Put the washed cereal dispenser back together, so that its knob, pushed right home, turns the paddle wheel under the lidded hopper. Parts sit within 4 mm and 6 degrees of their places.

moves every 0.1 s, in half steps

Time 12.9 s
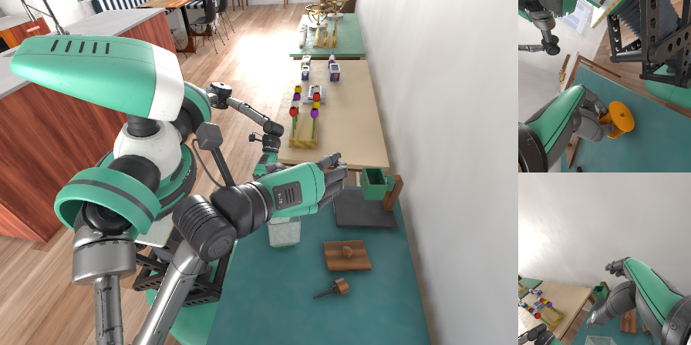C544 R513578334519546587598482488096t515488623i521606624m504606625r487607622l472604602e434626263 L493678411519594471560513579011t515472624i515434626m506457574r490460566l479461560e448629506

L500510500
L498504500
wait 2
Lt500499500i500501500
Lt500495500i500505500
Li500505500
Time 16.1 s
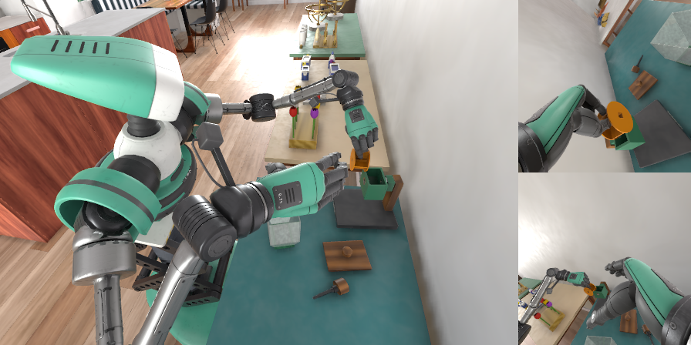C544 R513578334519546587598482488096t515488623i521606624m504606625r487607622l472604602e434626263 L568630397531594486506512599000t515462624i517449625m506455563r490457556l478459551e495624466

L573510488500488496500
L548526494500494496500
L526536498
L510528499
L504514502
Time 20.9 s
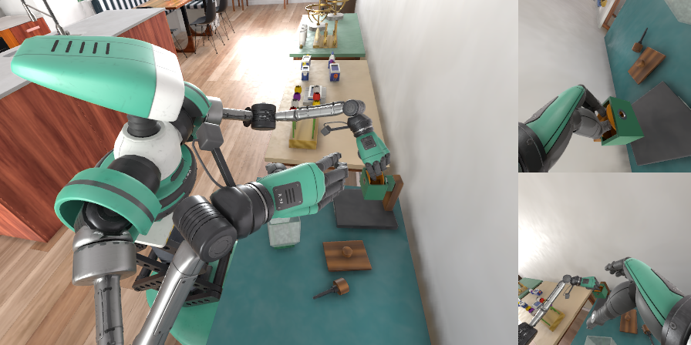C544 R513578334519546587598482488096t515488623i521606624m504606625r487607622l472604602e434626263 L578650394537592489501511599000t515466624i517449625m506455563r490457556l478459551e494632461

L484444505t500506500i498485501m500501503r500501502l500501501
L486438503t500508500i497480500m500501507r500500504l501503503
L490446503t500504500i499490498m500502507r500501504l500502505
L494464501t500499500i500499499m500500504r500503504e505480506
L496482502m500500502r500502504l500500502
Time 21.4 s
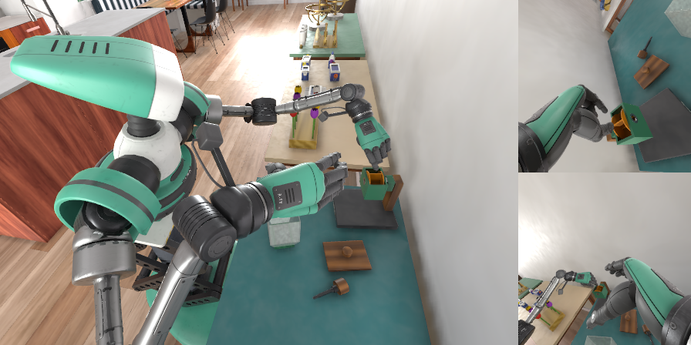C544 R513578334519546587598482488096t515488623i521606624m504606625r487607622l472604602e434626263 L576638395537592489500511599010t515471624i515435625m507456570r490460561l478461556e495627463

Lm500500502r500501505l501500502
Lr500499503
Lm500500502r500500502l501500502
Lm500500502r500500501l500500502
Lt500501500i500498500m499500502
Lt500510502i500488503m499501511r500500503l500500502
Lt500525502i502474502m498489532r499498527l501503514
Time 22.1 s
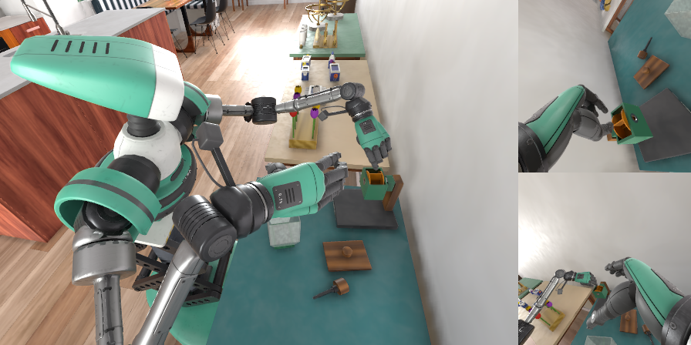C544 R513578334519546587598482488096t515488623i521606624m504606625r487607622l472604602e434626263 L576638395537592489500511599012t515472625i515432627m506458577r490460567l479461559e495627464

Lt500535500i502467499m498460547r497473551l499491538
Lt501531497i502472496m498440537r497446548l494458546
Lt501519496i504484497m500450516r498439524l492436526
L500498500m500477501r500467506
Lt500503499m500492499r501486499l499477494
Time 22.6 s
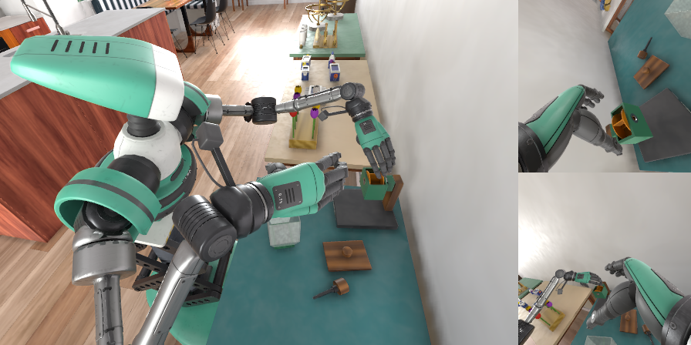C544 R513578334519546587598482488096t515488623i521606624m504606625r487607622l472604602e434626263 L576638395537592489500511599096t515512623i520395624m504397626r487400623l472405607e495627464

Lr500493499l500492496
Ll500495498
Ll500498499
Ll500499499
hold
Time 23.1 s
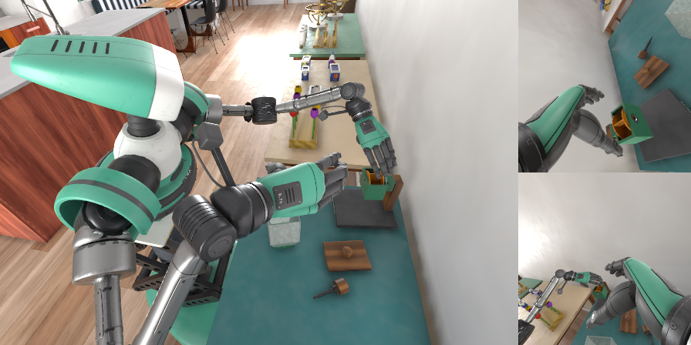C544 R513578334519546587598482488096t515488623i521606624m504606625r487607622l472604602e434626263 L576638395537592489500511599096t515512623i521394624m504394625r487394622l472398604e495627464

hold
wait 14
L493492487t500493501i500506501m500502500r500502500l500503502
L485488469t500488501i500512501m500508500r500507500l500508504
L473498442501498506500t500485501i500515501m500512500r500511500l500510504
L463514419501492512500t500487500i501513500m500512500r500511500l500510503
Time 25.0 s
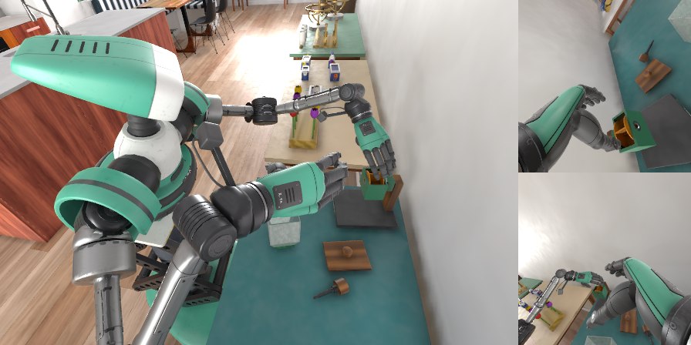C544 R513578334519546587598482488096t515488623i521606624m504606625r487607622l472604602e434626263 L573637390535593489500511599081t515500624i520407625m504402625r487401622l472407608e496627462

L455530403502488518500t500489500i501511500m500512500r500511500l500508502
L455536400502486520500i500505500m500511500r500511500
L455542400502486520500t500495500m500501500r500508500l500502500
L455544402502486520500t500491500i500504500m500499500
L455550403500486522500t499500500i500501500m500501500
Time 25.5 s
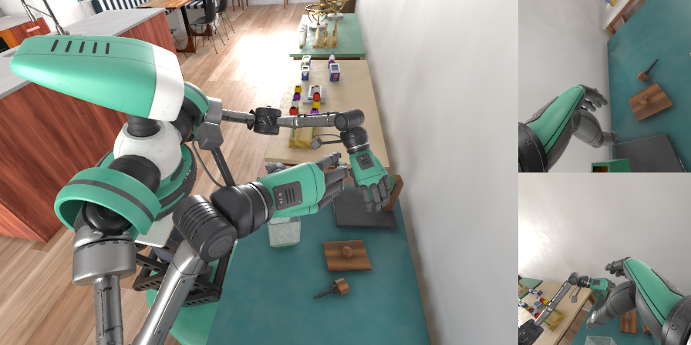C544 R513578334519546587598482488096t515488623i521606624m504606625r487607622l472604602e434626263 L561646365520598494487508599057t515487624i521417625m504412625r487416622l472415609e498630449

L458550405500484522500t500497500i500503500m500504500
L458554405502484522500t500504500i500499500m500504500
L458554405502486522500
L458558407502486522500
L460560411500486520500e490506435
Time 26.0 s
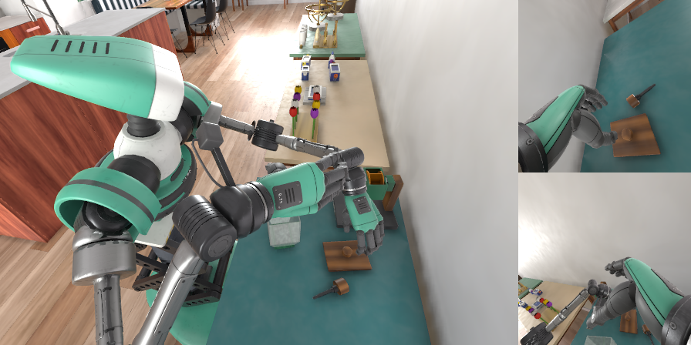C544 R513578334519546587598482488096t515488623i521606624m504606625r487607622l472604602e434626263 L550660341501600497472503596057t515489624i521418625m504417625r487416622l472415609e497633432

L463562419499488516500
L468558431499492512500
L476550452501496506500e489504465
L486538473e497498486
L495520490e502496498
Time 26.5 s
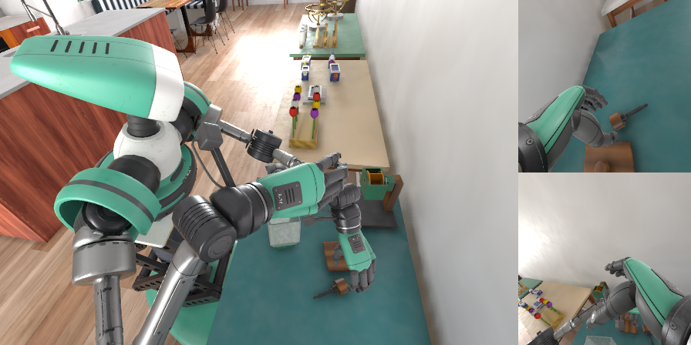C544 R513578334519546587598482488096t515488623i521606624m504606625r487607622l472604602e434626263 L542673326491600498466499594057t515489624i521417625m504417625r487416622l472415609e494634420

L500508496
hold
hold
hold
L498516500
